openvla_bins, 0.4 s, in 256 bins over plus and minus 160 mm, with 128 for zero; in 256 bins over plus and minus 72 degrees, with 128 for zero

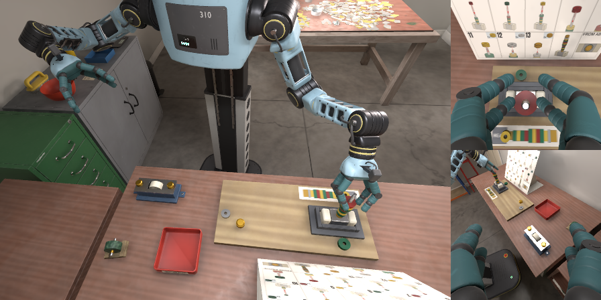R -393 -168 682, 70 71 7, -65 67 -36, 112, tips 19 -66 131, 19 66 131, -19 66 131, -19 -66 131. L 350 146 632, -2 97 26, -99 -5 12, 31, tips 19 24 132, 19 -23 131, -19 -23 131, -19 23 131. Base. Camera 775, -6 -64 -76

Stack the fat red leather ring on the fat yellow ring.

128 128 128 128 128 128 255 128 128 128 128 128 128 128 128 128 128 128 128 131 120 126 141 132 130 195 128 142 128 128 114 128 128 104 129 128 151 129 128 128 128
